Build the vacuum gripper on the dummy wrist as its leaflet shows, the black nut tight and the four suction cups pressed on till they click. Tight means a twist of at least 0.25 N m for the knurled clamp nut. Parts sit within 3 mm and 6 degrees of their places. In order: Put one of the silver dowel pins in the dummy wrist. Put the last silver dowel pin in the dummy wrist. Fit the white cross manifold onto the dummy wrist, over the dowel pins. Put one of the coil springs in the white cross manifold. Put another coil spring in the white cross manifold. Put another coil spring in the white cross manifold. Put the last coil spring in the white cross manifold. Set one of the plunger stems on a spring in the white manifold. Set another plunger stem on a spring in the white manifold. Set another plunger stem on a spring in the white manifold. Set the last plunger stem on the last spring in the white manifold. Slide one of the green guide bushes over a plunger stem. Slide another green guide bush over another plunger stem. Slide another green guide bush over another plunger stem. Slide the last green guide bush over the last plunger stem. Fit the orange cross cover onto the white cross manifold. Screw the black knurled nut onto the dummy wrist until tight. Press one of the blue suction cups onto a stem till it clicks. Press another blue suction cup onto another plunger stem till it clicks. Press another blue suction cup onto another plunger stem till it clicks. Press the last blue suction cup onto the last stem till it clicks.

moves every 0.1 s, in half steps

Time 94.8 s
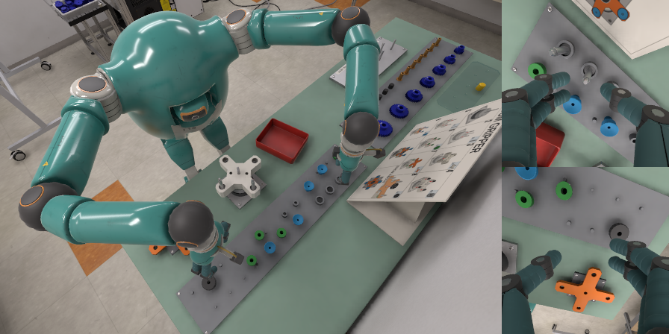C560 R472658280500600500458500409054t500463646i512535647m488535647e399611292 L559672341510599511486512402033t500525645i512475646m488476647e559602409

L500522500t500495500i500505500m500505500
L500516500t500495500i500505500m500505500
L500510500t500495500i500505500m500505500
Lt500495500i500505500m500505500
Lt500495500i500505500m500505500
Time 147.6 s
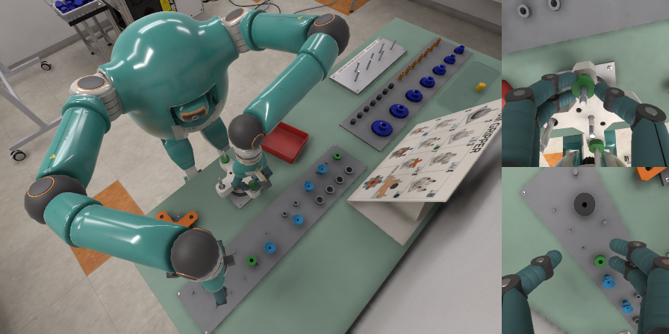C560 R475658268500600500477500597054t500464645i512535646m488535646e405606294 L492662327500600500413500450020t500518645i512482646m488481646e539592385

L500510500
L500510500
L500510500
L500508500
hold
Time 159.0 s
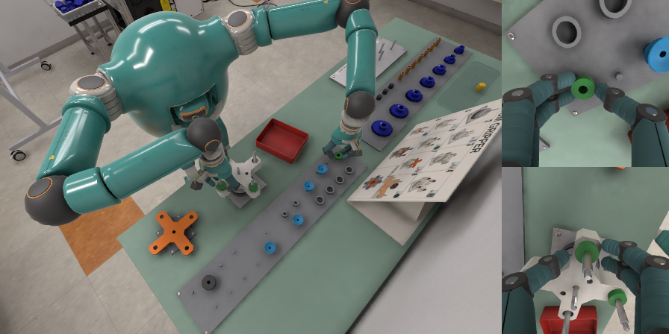C560 R471664329500600500413500550036t500473645i512526646m488526647e405607294 L563684363500600500402500483020t500518645i512481646m488481646e566605436

Lt500493498
hold
R500498500t500496500i500504500m500504500 L500498500m500506499
R498488498500498500500t500487500i500513500m500513500 L498488500500502500500
R493480495500496500500t500480500i500521500m500521500 L494476497498504502500
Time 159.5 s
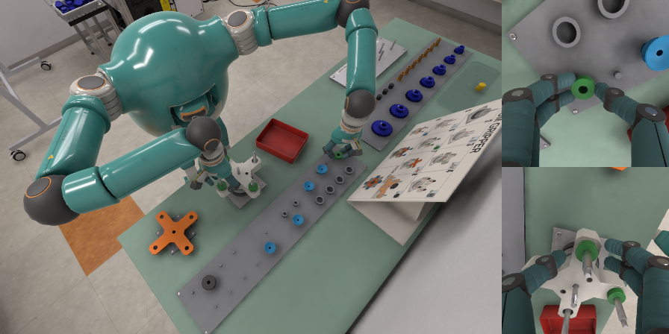C560 R471662328500600500413500549049t500466646i512532647m488532647e404606294 L562682363500600500401500484020t500518645i512481646m488481646e566605436

R471490480500488500500t500474500i500526500m500526500 L475466494498508502500
R449506463500480500500t500479500i500522500m500522500 L450460493500514500500e495480493
R434518450500476500500e416504494 L429454490502522498500e494474487
R429526446500474500500 L415452488502524500500e493476479
R427530445500472500500 L409454487500526500500
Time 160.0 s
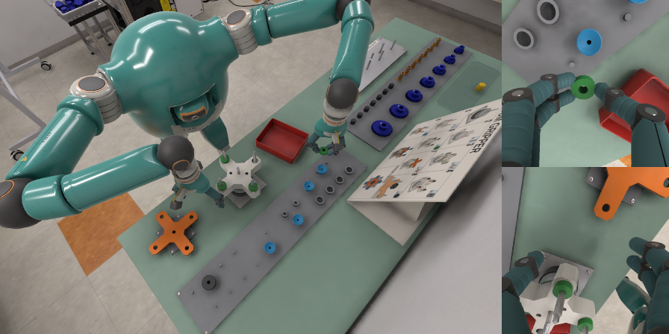C560 R456666317500600500405500531098t500442646i512557647m488557647e387607293 L545670361500600500400500501020t500518645i512481646m488481646e564600433

R425534445500472500500 L407456487500526500500
R427532445500472500500 L407456485500526500500
R429534448500474500500 L407456487502526500500
R436534453498476500500 L407456487500526502500e481472451
R447532460498478502500 L407456487500526502500
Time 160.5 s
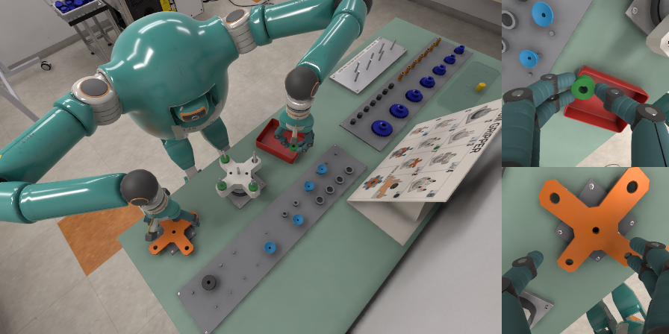C560 R437675303500600500400500506099t500442646i512558647m488558647e364609297 L520658357500600499403500525020t500518645i512481646m488481646e561594422

R465526473500484502500 L407458487500526500500
R480520485500490500500 L409460485502526500500
R491512493 L415464486502524502500
L423472489500520502500e466476451
L444486494500516500500
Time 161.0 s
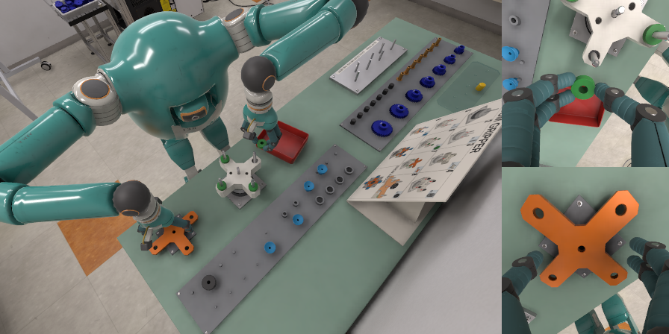C560 R433679300500600500400500500099t500442646i512558647m488558647e358610299 L497649354500600500411500546020t500518645i512481646m488481646e553587407

L464498495500510500500
L484502496500504502500
hold
hold
hold
hold
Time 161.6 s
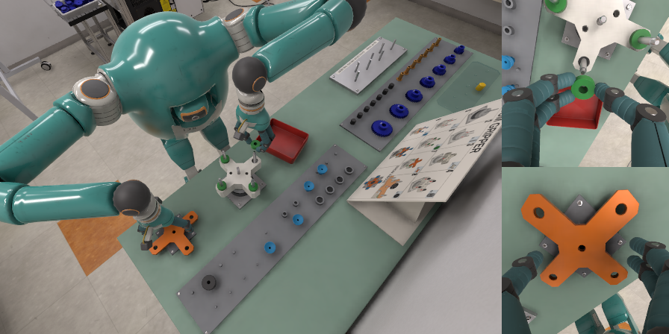C560 R433678300500600500400500500099t500442646i512558647m488558647e358610299 L494649354500600500413500548020t500518645i512481646m488481646e551587404

L498502498
L497502494
L497504492
L497504492
L497504492
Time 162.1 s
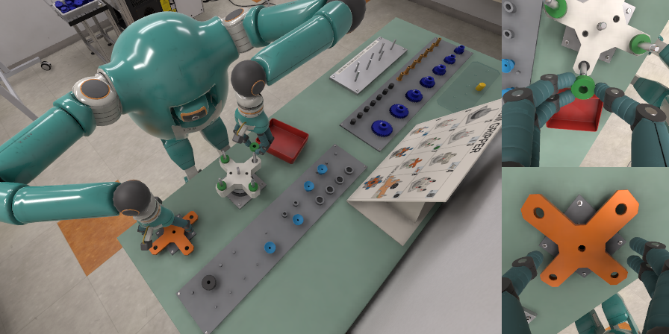C560 R433678300500600500400500500099t500442646i512558647m488558647e358610299 L493650352500600500413500548020t500518645i512481646m488481646e550587402

L497504494
L499506496
L500508498
L500510500
L500512500
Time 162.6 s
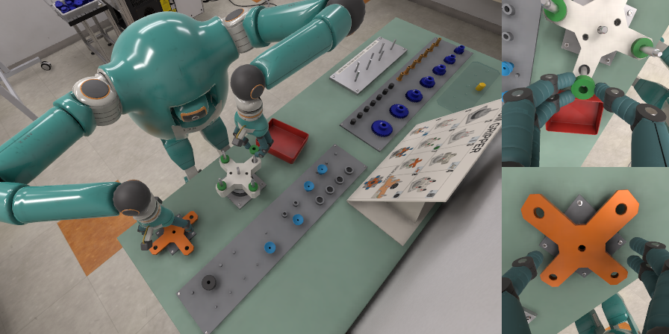C560 R433678300500600500400500500099t500442646i512558647m488558647e358610299 L493652351500600500413500548020t500518645i512481646m488481646e550588401

L500512500
L500512500
L500512500
L500512500
L500510500
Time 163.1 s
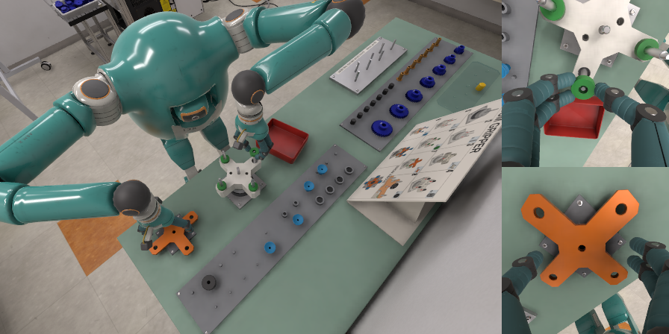C560 R433678300500600500400500500099t500442646i512558647m488558647e358610299 L493655351500600500412500548020t500518645i512481646m488481646e550590400

L500510500
L500512500
L500512500
L500512500
L500512500
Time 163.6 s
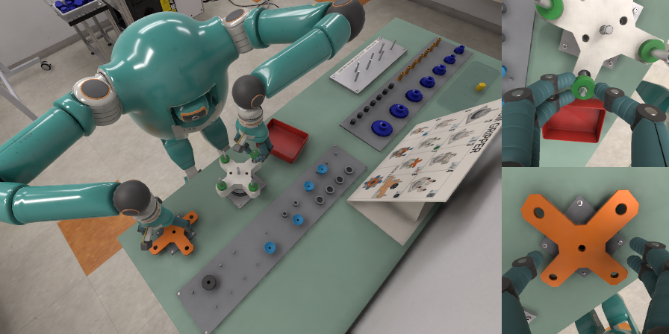C560 R433678300500600500400500500099t500442646i512558647m488558647e358610299 L493658351500600500413500548020t500518645i512481646m488481646e550591399

L500512500
L500510500
L500510500e496496497
L500512500e495498495
L500512500
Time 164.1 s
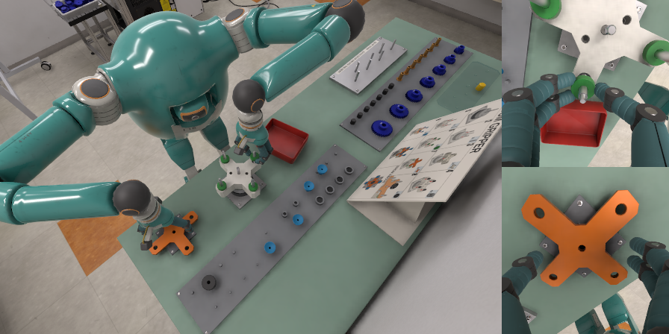C560 R433678300500600500400500500099t500442646i512558647m488558647e358610299 L493662351500600500413500548020t500518645i512481646m488481646e550592399

L500512500
L500510500
L500512500i500505499m500507497
L500510500
hold
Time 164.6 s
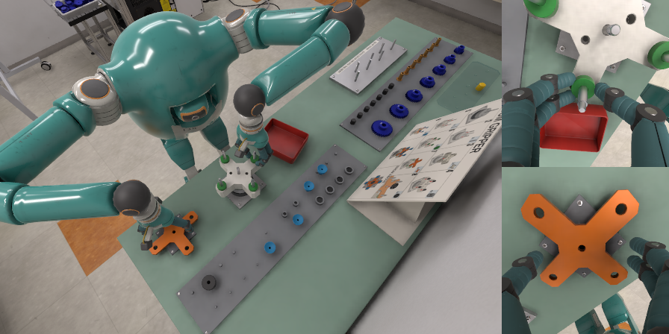C560 R433678300500600500400500500099t500442646i512558647m488558647e358610299 L493664351500600500412500548020t500518645i512481646m488482646e551593398

L500500500500500498500
hold
hold
R500508500t500510500i500492500m500493500 Lt500496499i500502500m500503500
R500514500t500513500i500488500m500489500 L500498500t500499500i500501500m500501500
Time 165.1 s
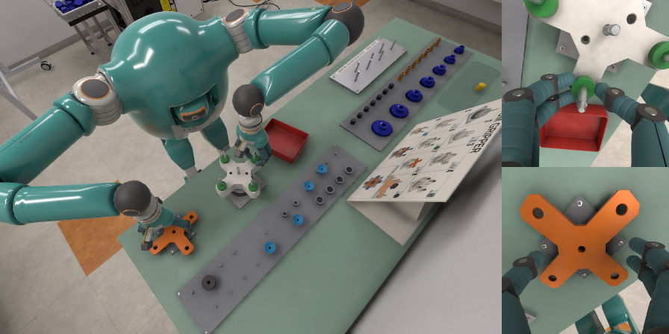C560 R433680300500600500400500500092t500446646i512555647m488555647e358610299 L493664351501600500412500548021t500519645i512481647m488481646e550593398

R498520500 Lt500502500i500499500m500499500
R498520498i500488500m500489500 Lt500503500i500497500m500498500
R500516498t500503500i500488500m500489500 Lt500504500i500496500m500496500
R500510500t500503500m500489500 Lt500506500i500494500m500493500
Rt500505500i500495500m500495500 Lt500506500m500495500
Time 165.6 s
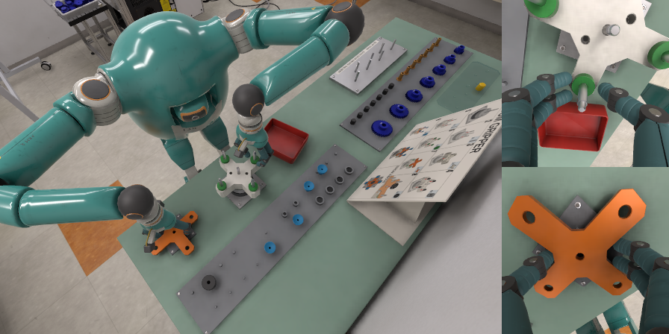C560 R433684300500600500400500500067t500455646i512539647m488540647e359612298 L493664351501600500412500548031t500524645i512476647m488476646e550593398

R500502500t500507500i500502500m500500499
Rt500500499i500497500m500497500
Rt500505499i500492499m500492499 Lm500499500
Rt500510499i500486498m500486498
Rt500513499
Rt500517498i500486498m500486498
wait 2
R502486500e504488501 L500488500500498500500t500508500i500492500m500493500e500502500
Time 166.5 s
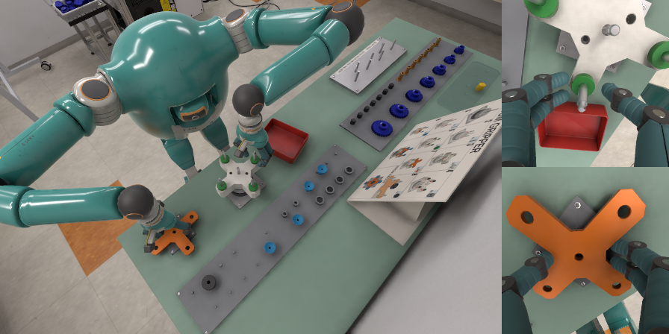C560 R433684300500600500400500500063t500456645i512536646m488537646e359612298 L493664351501600500412500548037t500528645i512474647m488474646e550593398

R502472500502500502500 L500472500500496500500e499484508
R502454500 L505456497500486500500
R504438503 L509444493498476500500i500497500m500497500
R509420507 L521442483498470500500
R516406512 L534446472500466498500
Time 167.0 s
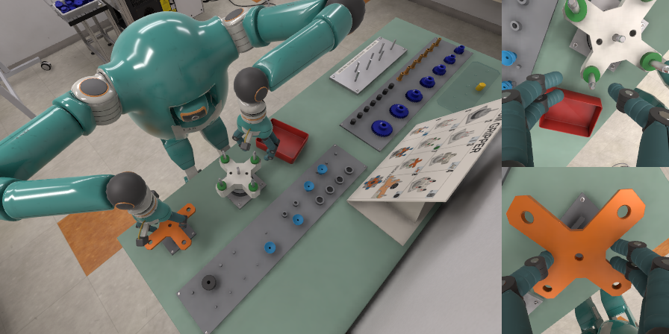C560 R434667301499600500400499500063t500456645i512536646m488537646e359607299 L496651348501600499405501531051t500535645i512466647m488467646e550588401

R527408520 L548464462500466498500
R538414532 L555482453500466498500
R552432544e560474486 L559498452500464498500e499504494
R565452554 L557508451500466498500e495504489
R574474561 L557512451498466498500e496510485
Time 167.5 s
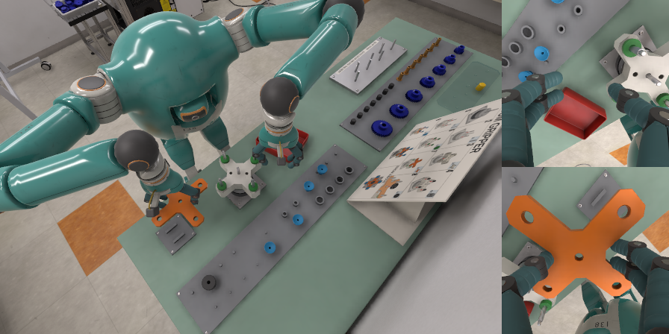C560 R446650310499600500400499500063t500456645i512536646m488537646e373600296 L510648337502600501400502502051t500535645i512466647m488467646e549587400

R578488563 L557516451498466498500e494510483
R578496563 L557516451500466498500
R578498563 L557516451500466498500
R580500566 L557518451499464496500
R576502563500498498500 L555520453499466496500
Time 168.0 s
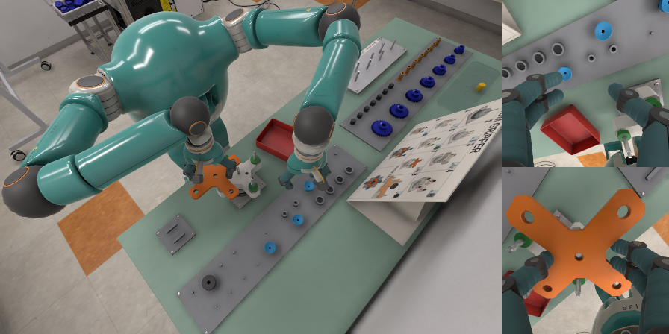C560 R469648330499600500400499500063t500456645i512536646m488537646e401599295 L527653322504600502406505466051t500535645i512466647m488467646e547591394

R569504558 L548520458500470498500
R562506551e574496520 L541522463500474498500
R543510536e550494517 L528518474498480498500
R525512522 L516516486498488498500
L507510495498494500500
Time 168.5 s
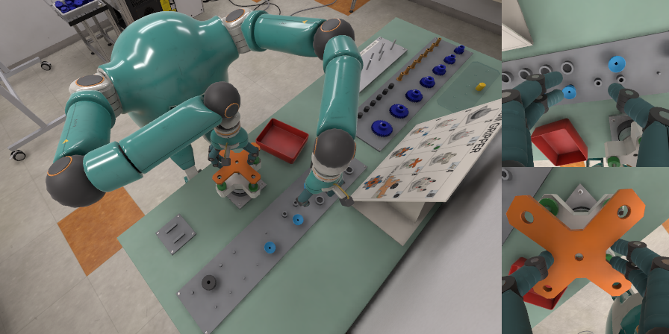C560 R481651340499600500400499499063t500456645i512536646m488537646e418598299 L535658315505600503414506449051t500535645i512466647m488467646e543596388

R502502502
L500498500500500500500
R500498500
hold
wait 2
R498502500500504500500
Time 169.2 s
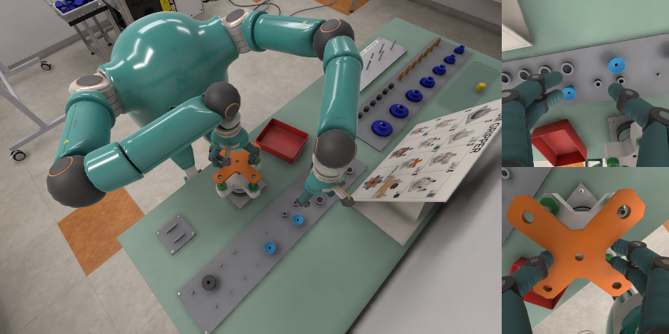C560 R481651340499600500400499499063t500456645i512536646m488537646e418599299 L535658315505600503414506449051t500535645i512466647m488467646e543596387

R498506500498510498500
R498510500498510498500
R498510500
R498510500
R500510500
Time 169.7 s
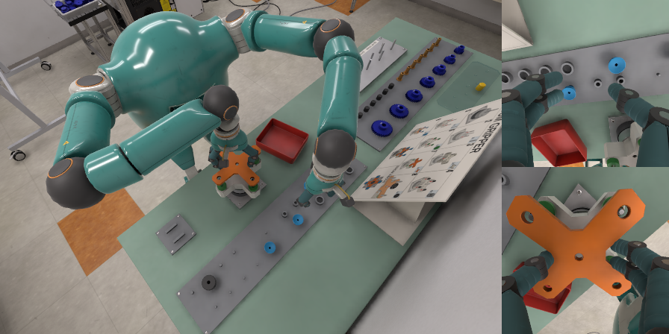C560 R481654340500600500400501505063t500456645i512536646m488537646e418600299 L535658315505600503414505449051t500535645i512466647m488467646e543596388

R500510500
R500510500
R500510500
R500510500
R500510500
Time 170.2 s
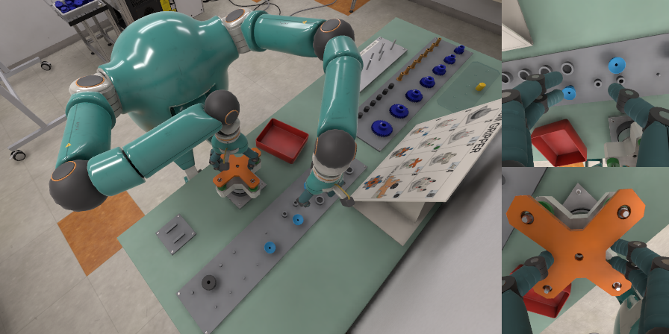C560 R481657340500600500400500505063t500456645i512536646m488537646e418601298 L535658315505600503414506449051t500535645i512466647m488467646e544596388

R500510500
R500510500
R500510500
R500510500
R500510500
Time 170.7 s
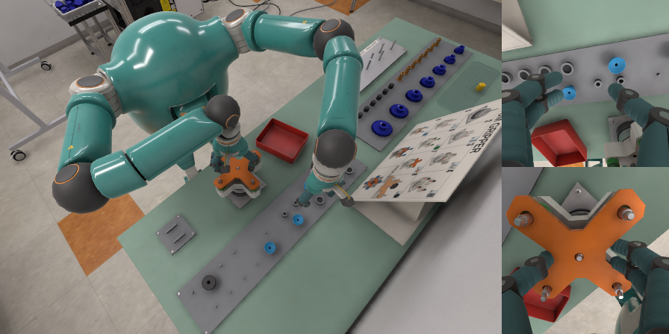C560 R481660340500600500400500505063t500456645i512536646m488537646e418603298 L535658315505600503414506449051t500535645i512466647m488467646e544596388

R500510500
R500510500
R500510500
R500510500
R500508500
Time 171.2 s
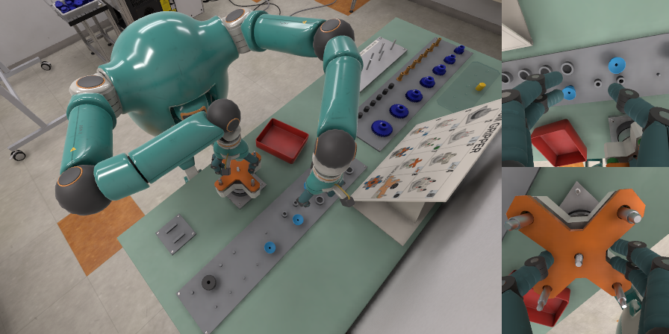C560 R481663340500600500400500505063t500456645i512536646m488537646e418605298 L535658315505600503414506449051t500535645i512466647m488467646e543596388

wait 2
Rt500513499i500489498m500490499
Rt500505500i500496500m500496500
Rt500499500i500501500m500501500
Rt500498500i500502500m500502500
Rt500497500i500503500m500503500
R500498500t500496500i500504500m500504500
R500484500t500493500i500513500m500511500
R500468498500496500500t500496500i500511500
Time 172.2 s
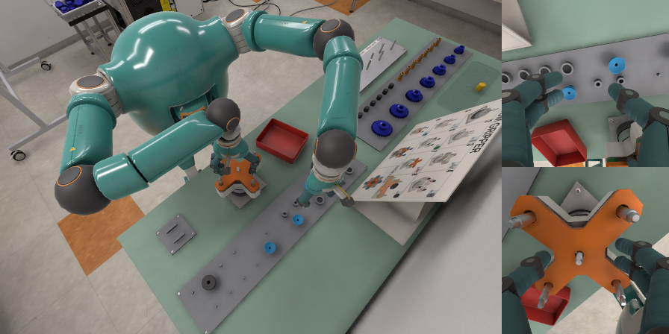C560 R481661340501600500400501504078t500449645i512544647m488545647e418604298 L535658315505600503414506449051t500535645i512466647m488467646e543596388

R497446490500486500500t500499500i500508500m500507500
R493432475500478500500i500502500
R486446443500472500500
R479474418500470500500
R477504406500468500500
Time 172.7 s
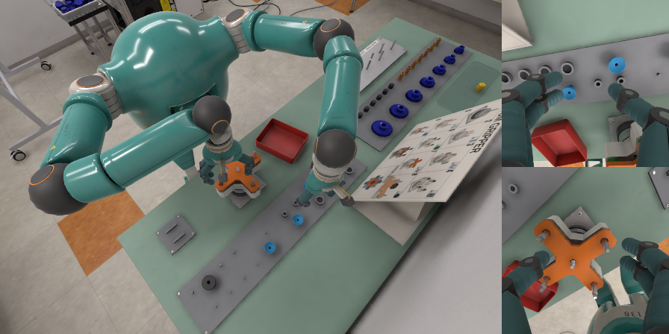C560 R478649326501600500402501481082t500450645i512549647m488549647e411600296 L535658315505600503414505449051t500535645i512466647m488467646e544596388

R477526404500468500500e448518485
R479536406498468500500e450522485
R479538406498468500500
R477540406500468500500
R477540408500470500500
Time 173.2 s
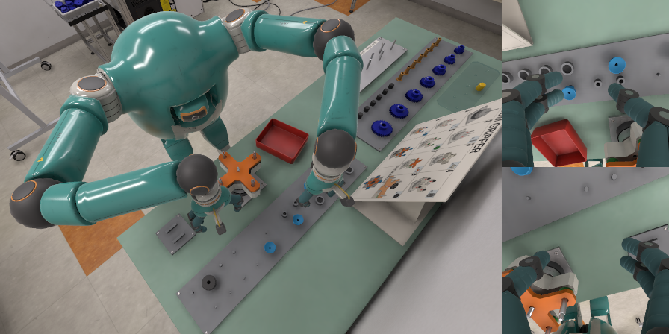C560 R471659300500600501412501453082t500450645i512549647m488549647e398607293 L535658315505600503414505449051t500535645i512466647m488467646e544596388

R477540408498470500500
R479542406498468500500
R479542408498468500500
R478542410498468500500
R479542416498470500500
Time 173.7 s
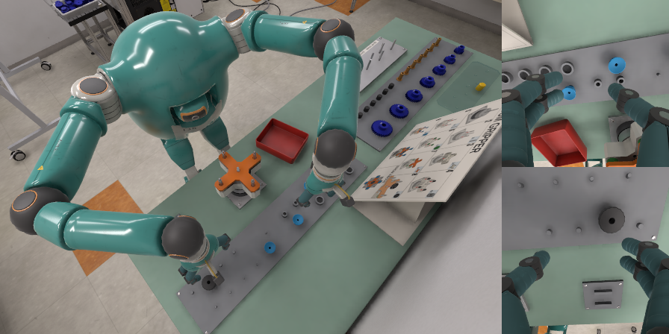C560 R465671275500600500429500430082t500450645i512549647m488549647e392614291 L535658315505600503414505449051t500535645i512466647m488467646e544596388

R484540429498474500500
R489532452498482500500
R494524473498488500500
R497512490
R500504498500498500500
